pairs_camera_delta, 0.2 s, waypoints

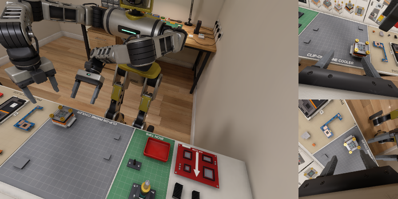R -380 -21 514, -13 70 70, 57 -53 63, 70. L -296 -5 632, -29 95 -12, -95 -28 11, 85. Base. Camera 571, 13 -70 -70

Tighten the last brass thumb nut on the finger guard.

R: position x=+0 y=+0 z=+0 rotation rx=+0.0 ry=-0.1 rz=+0.0 | L: position x=+36 y=-12 z=-13 rotation rx=+0.0 ry=-0.1 rz=-0.2 | base forward=+0 left=+0 turn_left=+0.0
